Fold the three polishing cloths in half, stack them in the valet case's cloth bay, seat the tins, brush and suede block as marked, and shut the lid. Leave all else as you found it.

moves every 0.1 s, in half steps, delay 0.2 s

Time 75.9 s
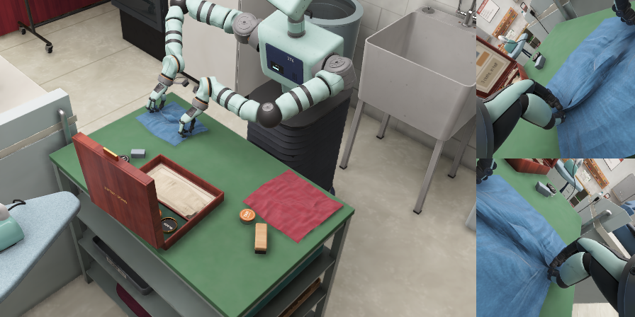C542 R431822679499600499427499432005t512532601i516543599m504557602e450743761 L464822644500600500574500568007t512469602i517459599m504441603e539774613

Rt502502501i500499502 Lt501497500i499501502m500501501
Rt502503500i500497500 Lt501495499i499503501m500502501
R498500504t502508498i500494498m500498500 L502502498t502490497i499505499m500504500
R498496504t503510497i500493498m500497500 L502496498t502488496i500506498m500504499
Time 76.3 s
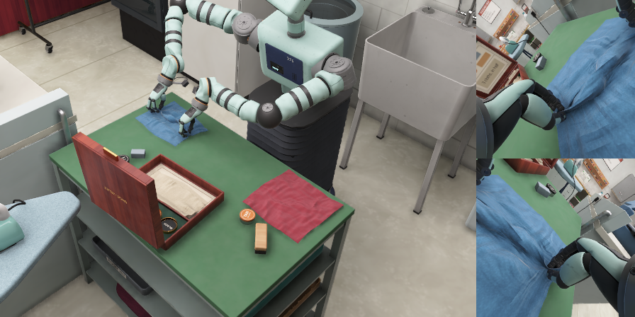C542 R431822679499600499427498432004t512531602i517542603m504554603e450743761 L463822644499600499574501568005t512471603i517460603m503447604e539774613

R500494502 L502496498i500506498m500505499
Ri499492497m500498500
Rt502511497i499492497m500498500 Lt502486496i499506498
Ri499491497 Li499507498m500504499
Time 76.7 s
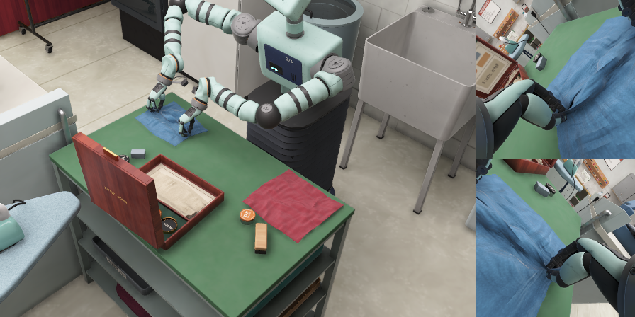C542 R430821679499600499426499432003t512531603i518541604m504551604e451743762 L463821644500600499574501568005t512473604i518462603m503449604e539774612

Rt502512496m500498500 Lt502485495
Rt502513495i498490496m500497499 Lt502484495i499508496m500505498
R502498500 L504498500t502483495i498509496m501506499
Rm500497499
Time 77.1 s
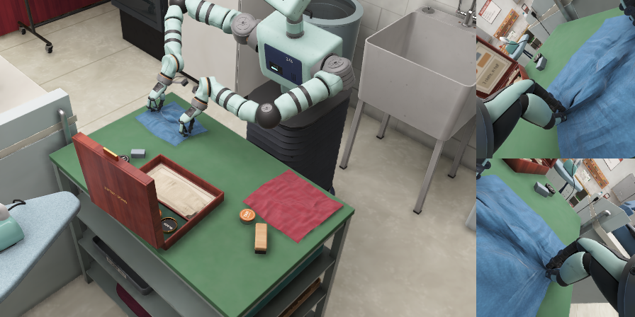C542 R430821679499600499426499432002t512531603i518541605m504550604e451742762 L463821644500600499574501568004t512473604i518462604m503450605e539774612

Ri500489495 Lt502483494m500505498
Rt504514495 Lt502482494m500506498
R502496500 L502496500
R502486500 L502488500
R502474500m500498499 L504476500
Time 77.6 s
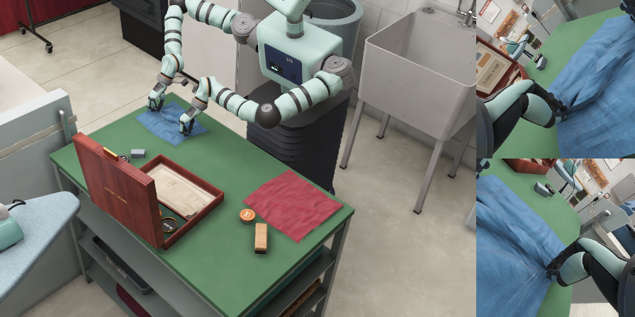C542 R430821679499600499426499432002t511531603i516541605m504549604e451742762 L463821644500600499574501568002t513472604i521462604m503452605e539774612

R502460500 L504460500
R504454500502500498500 L504452500502500498500
R504458500 L502458500
R502470500 L502470498
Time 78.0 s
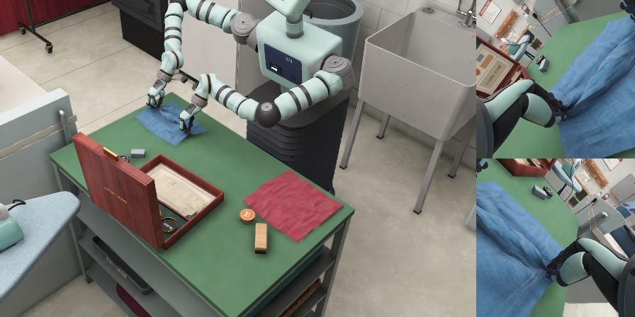C542 R430816679499600499426499432002t511531603i516541605m503549604e452740763 L463816644500600499574501568000t513472604i521462604m504455604e539771611

R502484500 L502484498
hold
hold
hold
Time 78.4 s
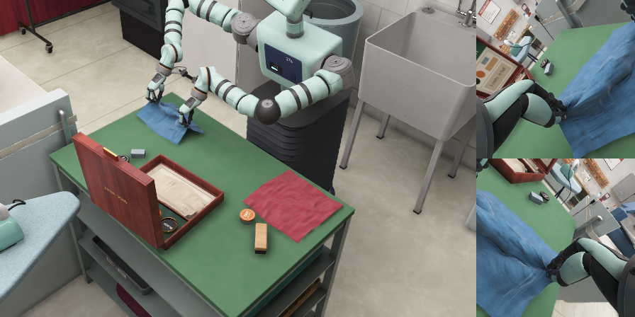C542 R430810679500600500426500432002t511531603i516541605m503549604e453737764 L463810644501600500574500568000t513472604i521462604m504455604e538768611

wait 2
R502476500 L504478500
R502454498 L504454500
R504432498 L504430498
R509416493 L509416493
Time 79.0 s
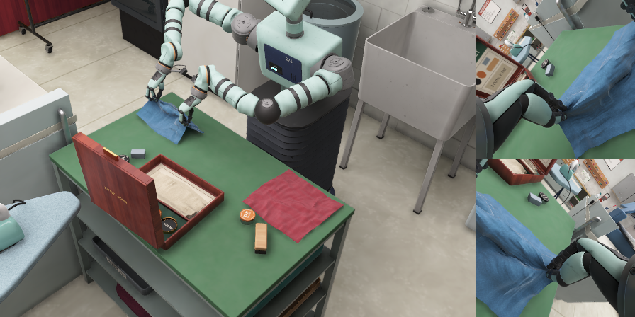C542 R430805679500600500426500432002t511531603i516541605m503549604e454736765 L463805644501600500574499568000t513472604i521462604m504455604e538766611

R521418470500498500500 L525420473500498500500e509450471
R534434445500496500500 L540434450500496500500
R547462425500494500500 L552462431500494500500
R552486413500494500500e461512419 L559486420500494500500
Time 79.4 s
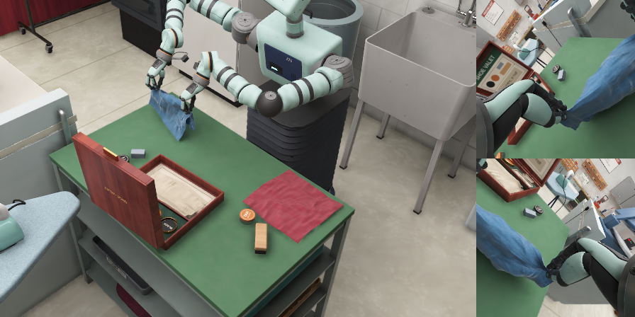C542 R434789673500600500427500431002t511531603i516541605m503549604e454733763 L468789638500600500573500569000t513472604i521462604m504455604e540756604

R554498411500494500500e464514407 L564498417500494498500
R556500414500494500500e471514404 L565502419500494498500
R556502416500494500500 L563502419500494498500
R556500414498494500500 L563500419500494498500
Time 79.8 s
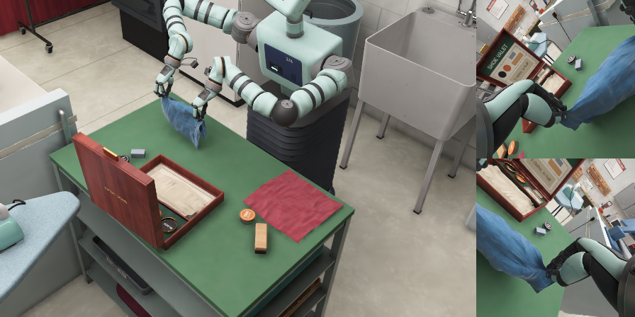C542 R444788656500600501430501428002t511531603i516541605m503549604e447735749 L479788622500600500570500571000t513472604i521462604m504455604e550755592

R556500414498494500500 L563504419500494500500e578518454
R556500414500494502500 L563502419498494500500e579520461
R556500414500494502500 L563502419498494498500e578516467
R552502413498494500500 L559504418500494498500
